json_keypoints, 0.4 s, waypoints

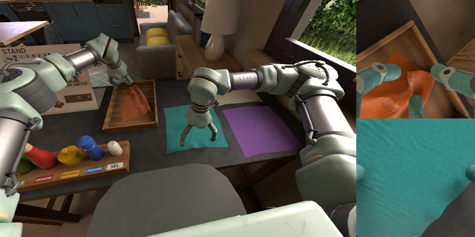R 398 -140 29, 0 0 -100, -100 1 0, 126, tips 0 -71 147, 61 35 147, -61 35 147. L 765 172 86, 50 7 -86, 87 -5 50, 41, tips 0 29 147, 24 -14 147, -24 -14 146. Base. Head -10 48. Camera 104 -14 474, 65 -12 -75, -17 -98 0
{"right": {"points": [398.0, -139.8, 149.1, 470.9, -140.5, 29.2, 325.2, -139.4, 29.1], "thumb": [0.0, -71.2, 147.2], "index": [61.3, 35.4, 146.8], "middle": [-61.1, 35.2, 147.0]}, "left": {"points": [704.7, 163.7, 189.5, 791.1, 170.4, 101.1, 738.7, 173.6, 70.8], "thumb": [0.0, 28.7, 146.8], "index": [24.3, -14.1, 146.9], "middle": [-24.4, -14.1, 146.5]}, "base": [0.0, 0.0, 0.000], "head": [-0.174, 0.839]}

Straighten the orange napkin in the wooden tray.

{"right": {"points": [416.9, -113.3, 187.4, 479.3, -112.1, 69.2, 361.7, -111.2, 65.7], "thumb": [0.0, -61.1, 146.9], "index": [44.5, 26.3, 146.4], "middle": [-46.0, 26.4, 146.6]}, "left": {"points": [705.3, 157.1, 187.4, 792.5, 162.9, 99.6, 739.7, 165.8, 68.7], "thumb": [0.0, 29.1, 146.8], "index": [24.7, -14.2, 146.9], "middle": [-24.8, -14.2, 146.4]}, "base": [0.0, 0.1, 0.000], "head": [-0.176, 0.839]}
